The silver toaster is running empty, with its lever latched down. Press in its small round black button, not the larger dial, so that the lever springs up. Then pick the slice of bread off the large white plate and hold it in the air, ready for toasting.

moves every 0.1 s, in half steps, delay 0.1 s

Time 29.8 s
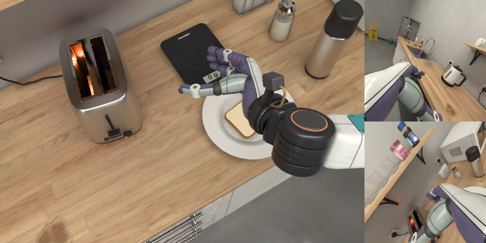C564 R503633332410524536542533584093t515490622i521603619m504605623r487605619l472601598e613633289 L440672192473544586595499531093t515510622i521397619m504395623r487394619l472399598e468702095

hold
Rt507504501i500503499m500501500
Rt534523501i501509496m500510498r500504498
Rt556553489i503523487m500522492r498514493l497504497
Rt551578469i505529479m500531485r497523486l494509493
Rt515586455i504526478m501534477r496529478l491515487
Rt485565462r497520483l492515485
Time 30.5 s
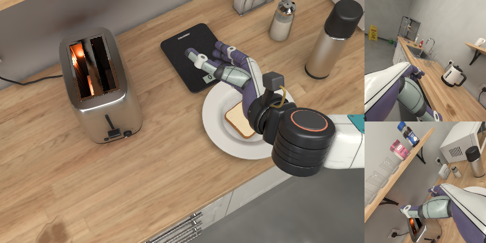C564 R503633332410524536542533584073t572538613i524625607m504627616r486619613l469606596e613633289 L440672192473544586595499531093t515510622i521397619m504395623r487394619l472399598e468702095

Rt480532482i501503497m500509492l495506494
Rt488509497i499495506m500501498r499505495l498502498
Rt495493507i494476520m499478517r500494505l499499501
Rt491479512i491447527m499432522r501459522l501481514
Rt481465510i492430519m501405501r506411509l510443516
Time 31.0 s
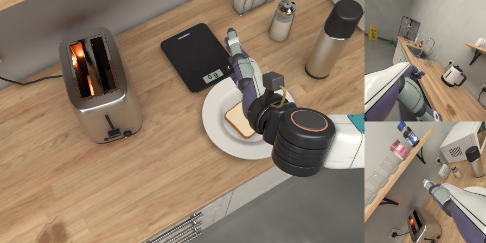C564 R503633332410524536542533584023t559599579i524631603m504643604r483639596l461618584e613633289 L440672192473544586595499531093t515510622i521397619m504395623r487394619l472399598e468702095

Rt470457498i498438506m503416471r508406478l516424495
Rt473466492i500466498m500454466r506438467l515437474
Ri501487498m500486484l513470472
Ri500498499m501496492r501495492l507493488
Rt498498498i500498499m501498496r501497493l503498494
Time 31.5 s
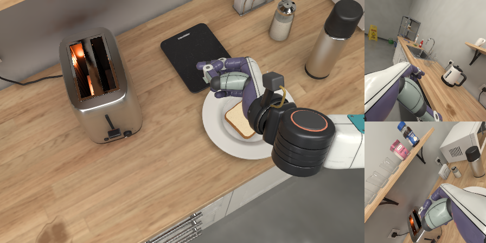C564 R503633332410524536542533584000t526549583i517555621m505539591r491534586l478534578e613633289 L440672192473544586595499531093t515510622i521397619m504395623r487394619l472399598e468702095

Rt498498499i500497499r500498493l501499496
R496502499497498503500t498498499i500496499
R488508498491496510500e496506507
R479516500485494514500e495510511
R469522499478492518500e491516516
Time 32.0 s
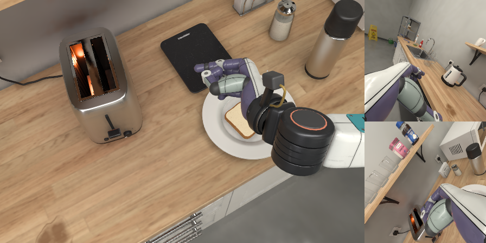C564 R502634332408522534540537584000t522545580i518551620m506537587r491531578l480532571e613634290 L440672192473544586595499531093t515510622i521397619m504395623r487394619l472399598e468702095

R461524496471490525500e488520517
R456526495465488531500e487524521
R449530490458486535500e486530525
R443530487450486539500e481534528
R438532485443486543500e476538530
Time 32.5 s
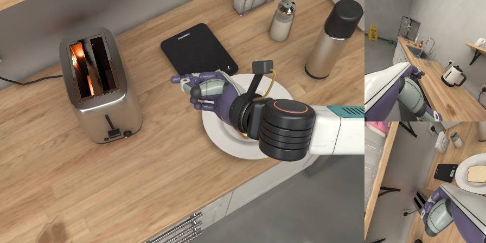C564 R490640330402505520518568571000t522545580i518550619m506537587r491531578l480532571e609640295 L440672192473544586595499531093t515510622i521397619m504395623r487394619l472399598e468702095

R433530481435486547500e472540531
R433526481428486549500e468542530
R431524481422486549500e463546531
R429520480415488551500e459550531
R430518483407488551500
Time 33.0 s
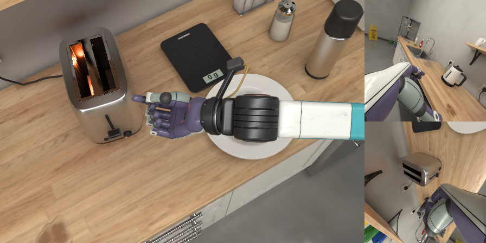C564 R471647325405472515474595516000t522545580i518550619m506537587r491531578l480532571e601651304 L440672192473544586595499531093t515510622i521397619m504395623r487394619l472399598e468702095

R431516485402488552500
R434516490399488550500
R435520495395488549500
R437522501394490547500
R440528505392490546500
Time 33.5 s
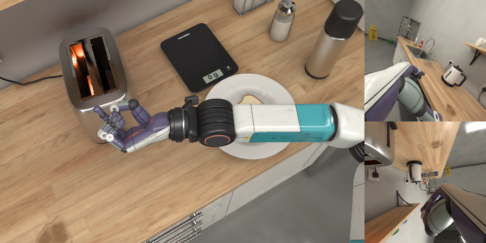C564 R453651323422456544438547437000t522545580i518550619m506537587r491531578l480532571e586666311 L440672192473544586595499531093t515510622i521397619m504395623r487394619l472399598e468702095

R441534507392490546500e430554510
R444542512394490545500e427548505
R448546511400492547500e425544500
R453558511402494545500e422544495
R457566510407498545500e421540490
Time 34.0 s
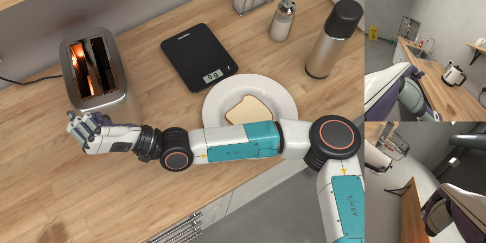C564 R437663327430484570447447434000t522545580i518550619m506537587r491531578l480532571e567680313 L440672192473544586595499531093t515510622i521397619m504395623r487394619l472399598e468702095

R463570505413500544500e421538486
R468572501419504544500e426538481
R476572497424508543500e429534478
R485570493430510543500e432528477
R492564491437514541500e436522476
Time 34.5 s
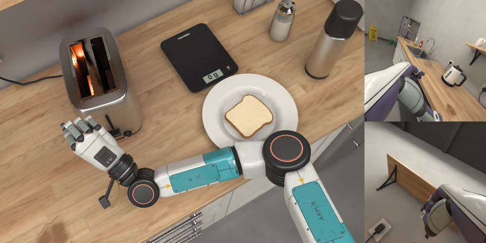C564 R428683329430513571482402501000t522545580i518550619m506537587r491531578l480532571e546690309 L440672193473544586595499531093t515510622i521397619m504395623r487394619l472399598e468702095

R497560489443516541500e439518475
R504556487450518539500e443512474
R509552484456520535500e449512474
R512544483463522532500e453508475
R514540481468522528500e457506476
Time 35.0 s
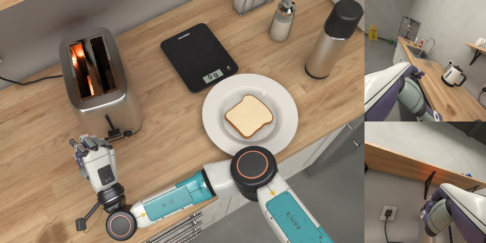C564 R428700325433523571522416549000t522545580i518550619m506537587r491531578l480532571e531695303 L440672192473544586595499531093t515510622i521397619m504395623r487394619l472399598e468702095

R515534479473520525500e463504478
R517526478481518521500e469504480
R517522480486518519500e472500483
R514518483489516515500e476500484
R511512485493512510500e483500488
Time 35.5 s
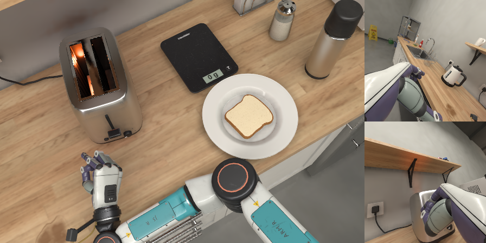C564 R432709320441525577550437559000t522545580i518550619m506537587r491531578l480532571e521696297 L440672192473544586595499531093t515510622i521397619m504395623r487394619l472399598e468702095

R510506488494508506500e488500492
R506504494496504505500e493500496
hold
R500500500
hold
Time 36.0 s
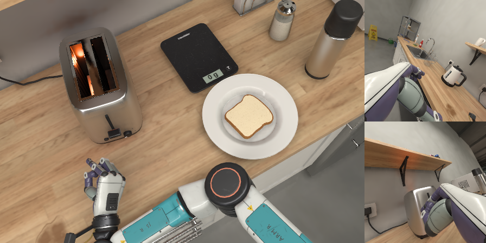C564 R434711318444524579558443558000t522545580i518550619m506537587r491531578l480532571e518696295 L440672192473544586595499531093t515510622i521397619m504395623r487394619l472399598e468702095

hold
hold
Re505514497
Re511534493
Re514544490
Re514548488
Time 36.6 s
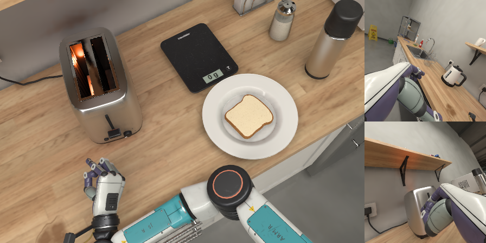C564 R434711318444525579558443558000t522545580i518550619m506537587r491531578l480532571e519699294 L440672192473544586595499531093t515510622i521397619m504395623r487394619l472399598e468702095

Re513548485
Re512548481
Re511548476
Re510548474
Re509548471
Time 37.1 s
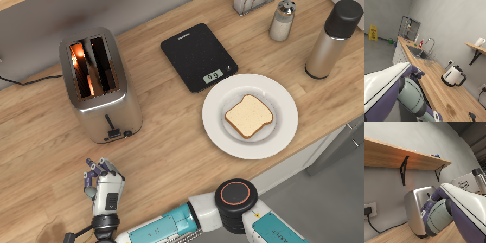C564 R434711318444525579558443559000t522545580i518550619m506537587r491531578l480532571e523712290 L440672192473544586595499531093t515510622i521397619m504395623r487394619l472399598e468702095

Re508548469
Re507548464
Re504546459
Re502534467
hold
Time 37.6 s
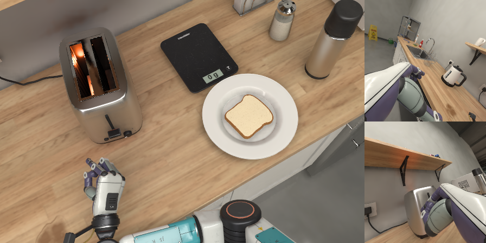C564 R434711318444525579558443559000t522545580i518550619m506537587r491531578l480532571e525725281 L440672192473544586595499531093t515510622i521397619m504395623r487394619l472399598e468702095

hold
R508512507492506500500
R515526511483510501500
R518536516479514500500
R519540520475516501500
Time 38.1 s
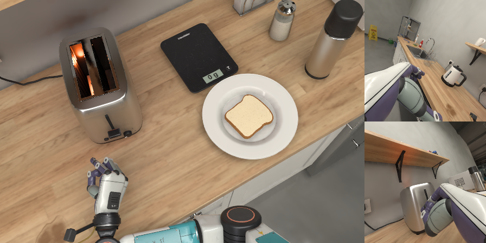C564 R436716319448531580561448560000t522545580i518550619m506537587r491531578l480532571e525728278 L440672192473544586595499531093t515510622i521397619m504395623r487394619l472399598e468702095

R519542527473518500500
R516540528473518500500
R512536535473516500500
R509532540473516500500
R504524543477514499500
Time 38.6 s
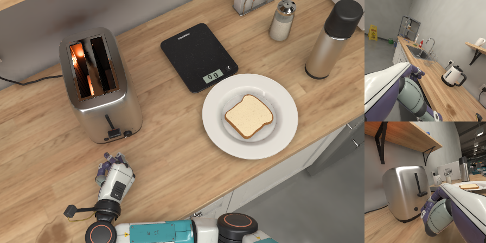C564 R441727328460551577571463561000t522545580i518550619m506537587r491531578l480532571e522729274 L440672192473544586595499531093t515510622i521397619m504395623r487394619l472399598e468702095

R498514541484510499500
R496506534
R496500528497502501500
R496498520
R496498513
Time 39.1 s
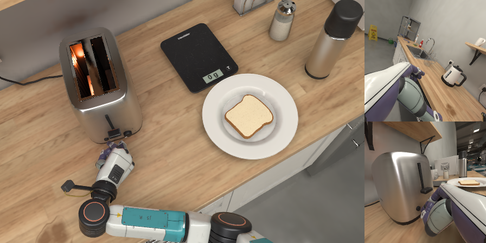C564 R440731337466558573575470559000t522545580i518550619m506537587r491531578l480532571e517725274 L440672192473544586595499531093t515510622i521397619m504395623r487394619l472399598e468702095

R497498510
R498498508
R498500508
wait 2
R505494491i500502501
R515486473500498500500i500503501e520510508
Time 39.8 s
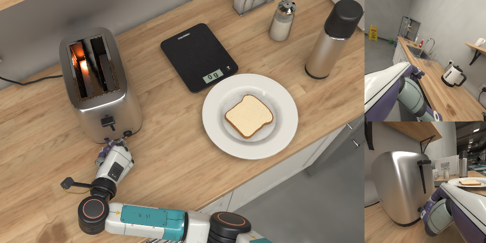C564 R440731338466559573575470559000t522545580i518548619m506536587r491531578l480532571e517724274 L440672192473544586595499531093t515510622i521397619m504395623r487394619l472399598e468702095

R535480461496490499500
R554474460492482500500i499500500
R567472473489474501500i500499500
R574472485487468500500
R576474496485466500500e607508546
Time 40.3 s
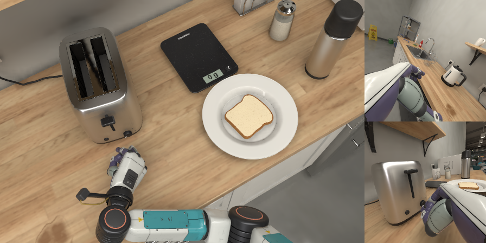C564 R450725330456562565567473570000t522545580i518550619m506536587r491531578l480532571e531730279 L440672192473544586595499531093t515510622i521397619m504395623r487394619l472399598e468702095

R578476505485466500500e611496547
R578478511485466500500e615488542
R577480515485466500500e617482534
R576480519485466500500
R575480523485466500500
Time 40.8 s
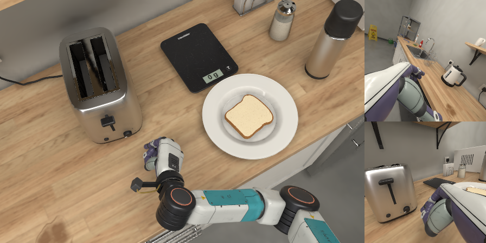C564 R470720330439569539540484590000t522545580i518550619m506536587r491531578l480532571e562729291 L440672193473544586595499531093t515510622i521397619m504395623r487394619l472399598e468702095

R574482525485466500500
R573484527485466500500
R572486531487466500500
R571488534487466500500
R572488537485466500500
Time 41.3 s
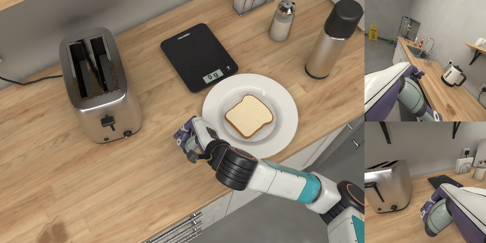C564 R490715336431572508508497600000t522545580i518550619m506536587r491531578l480532571e590725290 L440672192473544586595499531093t515510622i521397619m504395623r487394619l472399598e468702095

R570488538485466500500
R570492538485466500500
R567494540485466500500
R567496541485466500500
R564500543485466500500
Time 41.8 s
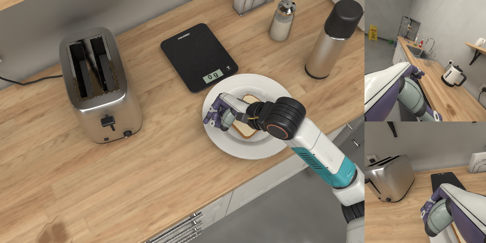C564 R509713345434571476476511597000t522545580i518550619m506536587r491531578l480532571e601721288 L440672192473544586595499531093t515510622i521397619m504395623r487394619l472399598e468702095

R561504546485466500500
R557508547487468500500
R546512541490472499500
R534514533492476500500
R519510519
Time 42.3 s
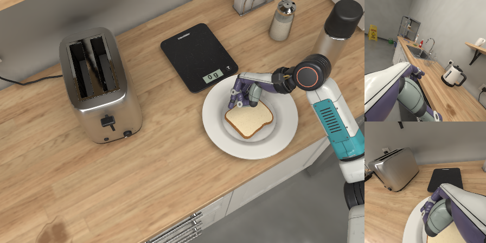C564 R525714356445566448449522583000t522545580i518550619m506536587r491531578l480532571e599712295 L440672193473544586595499531093t515510622i521397619m504395623r487394619l472399598e468702095

R506504506498496499500
hold
hold
hold
Rt499500506i499508502m500502503r500500501
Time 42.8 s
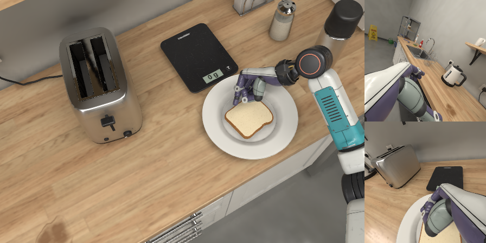C564 R528716359449565443443524579000t522545580i518550619m506536587r491531578l480532571e598709297 L440672193473544586595499531093t515510622i521397619m504395623r487394619l472399598e468702095

Rt497491525i499525504m499513519r499504515l500501505
Rt495466540i501540503m498532533r498521535l497512523
Rt494449534i502538499m498551531r497555541l492539533
Ri502529496m499554517r498568524l493558523
Rt498473502i503516496m499537504r499550506l495556504
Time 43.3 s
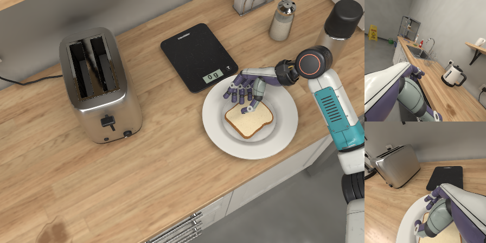C564 R528716359449565444444524579062t516507622i519592622m504577622r488567620l475556601e598709297 L440672193473544586595499531093t515510622i521397619m504395623r487394619l472399598e468702095

Rm500519499r500522498l498533494
Rr500507499
R500500500t500501500i501498501m500499500r500500499l500501500
R501510503t500505500i500494502m500494500r500495499l500496502
R501522503t500509500i500492502m500491500r500492499l500493503
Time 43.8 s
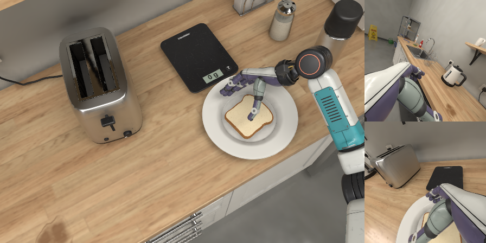C564 R528716359449565444443524579093t515491622i521602620m504603623r488603620l472599600e598709297 L440672192473544586595499531093t515510622i521397619m504395623r487394619l472399598e468702095

R501528503500498500500t500510500i500491503m500489500r500490499l500494503
R501528503t500505500i500497501m500496500r500496500
R501528503t500505500i500499500m500496500r500496500l500501500
R501528503500498500500i500497501l501500500
R499526502t500507501l501499501
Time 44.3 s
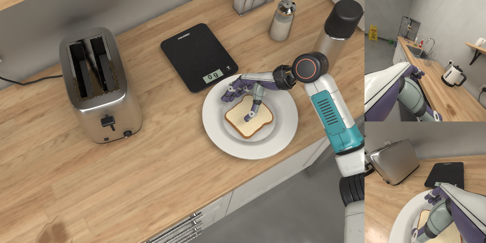C564 R528724360450565443443524578076t515502622i521594622m504593623r488593619l472593603e597712296 L440672192473544586595499531093t515510622i521397619m504395623r487394619l472399598e468702095

R500522500t500501500m500499500e505502497
R506514494
R512504487
R517500480
R520498477
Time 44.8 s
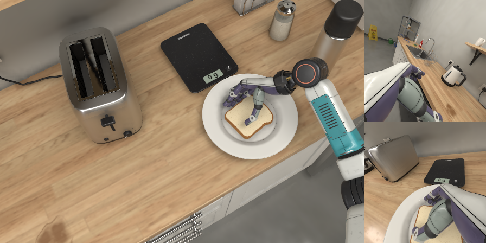C564 R530728358450565443442524578072t515504622i521591623m504592623r488591619l472592603e599713295 L440672193473544586595499531093t515510622i521397619m504395623r487394619l472399598e468702095

R523498472
R527498466
R530500463500498500500
R533500462
R533498462
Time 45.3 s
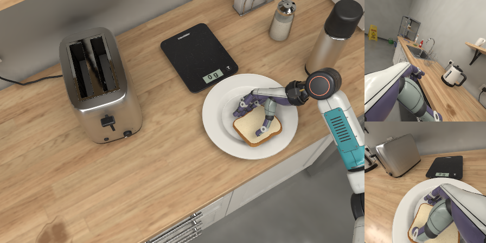C564 R537728349450565443442524578072t515504622i521591623m504592623r488592619l473592603e605718288 L440672193473544586595499531093t515510622i521397619m504395623r487394619l472399598e468702095

R531498461
R530498463
R529500467
R526500470
R520498475500500500500
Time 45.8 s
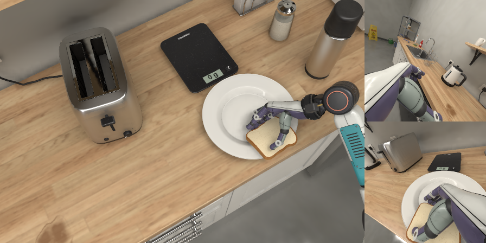C564 R545728339450565443442524578072t515504622i521591623m504592623r488592619l473592603e611723279 L440672193473544586595499531093t515510622i521397619m504395623r487394619l472399598e468702095

R515498479
R514498483
R507488492506500502500
R503478499514502502500t500501500i500498500m500499500r500498500l500499501
R507474498522504503500t500504500i500495501m500495500r500494500l500496502
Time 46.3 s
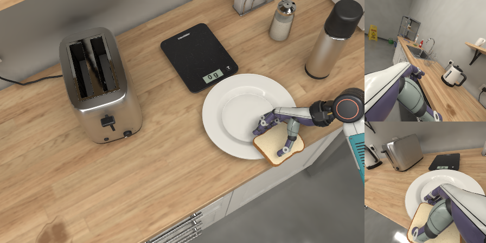C564 R548726335449567445442521579072t515504622i521590623m504592623r488591619l473592603e614725274 L440672193473544586595499531093t515510622i521397619m504395623r487394619l472399598e468702095

R513476493530504505500t500508500i500492501m500492500r500491500l500493502
R519480487534504506500t500510500i500490500m500490500r500490500l500491503
R522486484536504507500t500509500i500491500m500489500r500489500l500491502
R522490482536504507500t500507500i500493500m500495500r500495500l500493502
R523494480534506506500t500505500i500499500m500495500r500495500l500498501
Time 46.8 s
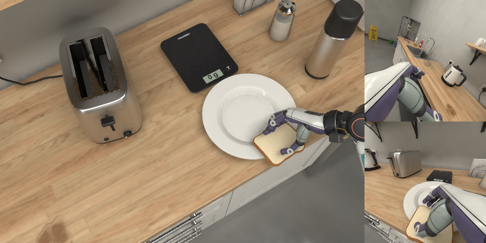C564 R552721334444577469445493583048t515515622i521578623m504579623r488578619l472581607e615730265 L440672192473544586595499531093t515510622i521397619m504395623r487394619l472399598e468702095

R523498480533506508500t500505500i500497500m500496500l500499500
R525500480534504506500t500500499i500495499m500497499l500497500
R525502480534504506500t501512497i500488499m500494499
R523506480534504506500t500498500i500499500m500499500l500500501
R523508480534504506500t500500501i500503500l500500501
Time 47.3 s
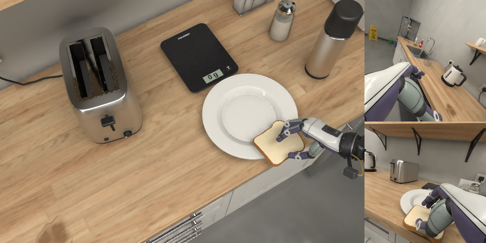C564 R558721329439579498450463579031t516524621i521569623m504572622r488575619l473576607e613739249 L440672193473544586595499531093t515510622i521397619m504395623r487394619l472399598e468702095

R522508482536504507500l500498500
R522512482536504507500l500499500
R520514483534504506500i500501500
R519516485533506508500l500499500
R517520484533506508500l500499500
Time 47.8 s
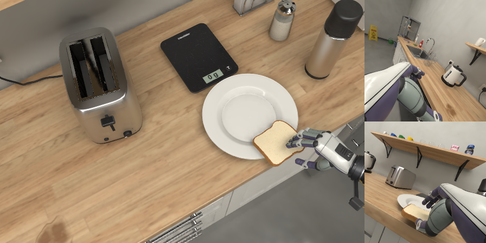C564 R564724325435571526457437564038t515521622i521574623m504574623r488575619l472576607e604747232 L440672192473544586595499531093t515510622i521397619m504395623r487394619l472399598e468702095

R514524488534504506500e430526464
R511526491534504506500l500501500e416526480
R505528497526504504500e427520492
R500526500516502503500l500501500e450512499
R500514500e475506501
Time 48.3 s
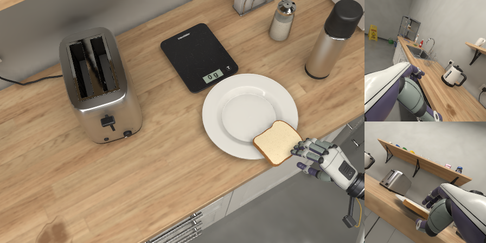C564 R567730324433557548463419545038t515521622i521574623m504574623r488575619l472576607e585754223 L440672192473544586595499531093t515510622i521397619m504395623r487394619l472399598e468702095

hold
R502500501501500498500
hold
hold
hold
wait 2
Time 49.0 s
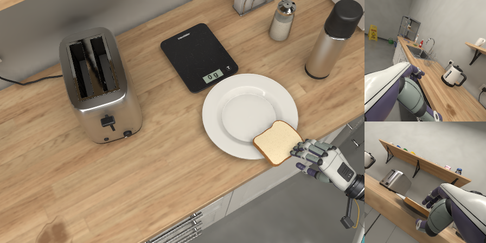C564 R567732324433556549463418543038t515521622i521574623m504574623r488575619l472576607e582755223 L440672192473544586595499531093t515510622i521397619m504395623r487394619l472399598e468702095

R502498501
hold
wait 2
R489498509e480504517
R480498519e459508531
R474498523e451506537
